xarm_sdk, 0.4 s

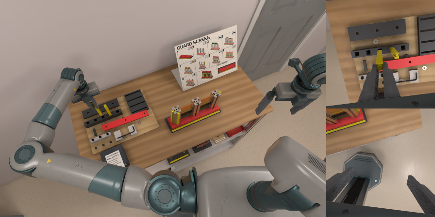R 380 -202 379, 0 0 -100, 0 -100 0, 128. L 502 618 198, 0 0 -100, 41 -91 1, 11. Base. Camera 24 229 1084, 46 3 -89, 1 -100 -3
right.set_servo_cartesian([379.6, -202.2, 378.8, -180.0, 0.2, -0.2])
right.set_gripper_position(850)
left.set_servo_cartesian([501.7, 617.6, 198.4, 179.7, -0.2, 24.4])
left.set_gripper_position(71)
base.move(0.0, 0.0, 0.0)

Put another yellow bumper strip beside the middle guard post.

right.set_servo_cartesian([379.7, -202.5, 378.7, -179.9, 0.2, -0.2])
left.set_servo_cartesian([501.5, 593.6, 298.2, 179.9, 0.1, 24.4])
left.set_gripper_position(0)
base.move(-0.1, 0.0, 0.0)
